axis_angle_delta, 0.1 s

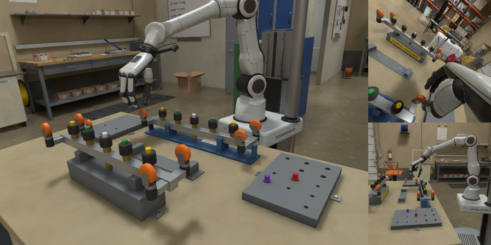R 631 -87 144, 3 1 -100, 98 19 3, 32, tips 21 39 177, 34 92 178, 9 93 177, -14 58 92, -30 55 83. Base. Camera 1085 815 402, -56 -76 -33, -79 61 -5

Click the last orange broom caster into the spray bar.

position: 3.1 -3.4 0.6; rotation: 0.40 0.18 0.90 0.6; gripper: 3.2; thumb: 0.0 0.0 0.0; index: 0.0 0.0 0.0; middle: 0.0 0.0 0.0; ring: 0.0 0.0 0.1; little: 0.0 0.0 0.2
base: 0.0 0.0 0.0
